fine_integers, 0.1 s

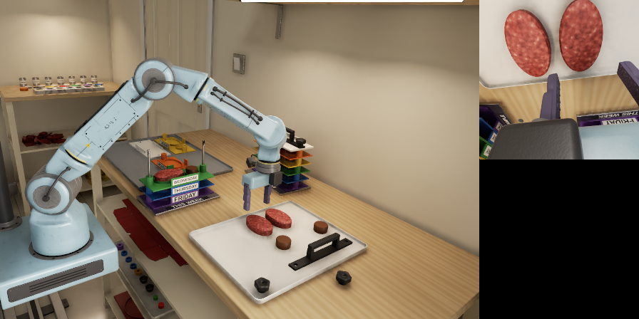R 544 -309 77, -2 -5 -100, -100 -7 3, 65. Base. Camera -85 -985 546, 57 74 -36, 80 -60 6
54373,-30851,7660,22644,-21033,248,6540,0,0,0

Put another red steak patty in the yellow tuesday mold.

54200,-31812,6562,22460,-21604,93,6540,-2,5,0
